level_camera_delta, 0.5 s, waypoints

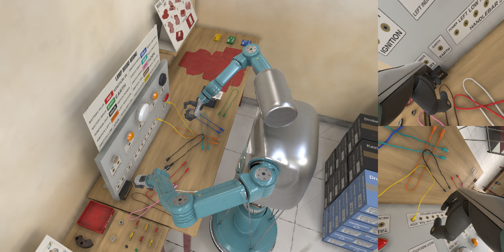R -26 1122 1043, -90 38 23, 8 64 -76, 13, tips 18 27 106, 17 67 107, 6 43 74. L -221 1263 644, -1 100 0, 95 1 -31, 12, tips 18 -28 106, 17 -66 108, 6 -44 74. Base. Camera 1329, 0 77 64, 100 0 0

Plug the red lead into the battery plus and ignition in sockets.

R501502500499503499499t500501500i500500500m500500500 L501488501499502499500t500500500i500500500m500500500 B500500500
